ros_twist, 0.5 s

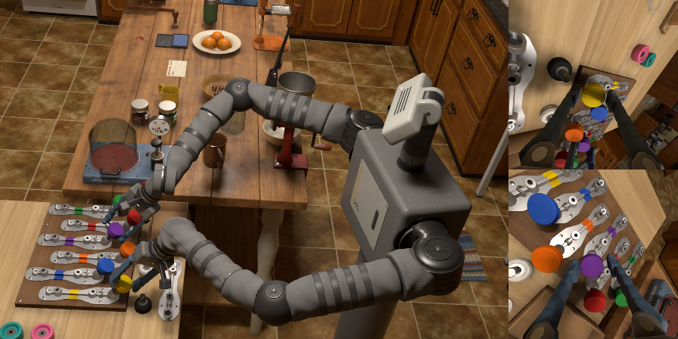R 733 -280 29, 57 -12 -82, 60 -62 50, 56. L 718 -76 25, 56 -12 -82, 83 5 56, 55. Camera 712 994 1346, -22 -73 -65, -97 21 9

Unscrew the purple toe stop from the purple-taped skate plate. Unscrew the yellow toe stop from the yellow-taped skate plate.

right_twist: {linear: {x: 0.001, y: 0.000, z: -0.003}, angular: {x: 1.27, y: -0.25, z: -1.83}}
right_gripper: {position: 0.056}
left_twist: {linear: {x: 0.002, y: -0.001, z: -0.002}, angular: {x: 1.26, y: -0.26, z: -1.84}}
left_gripper: {position: 0.055}
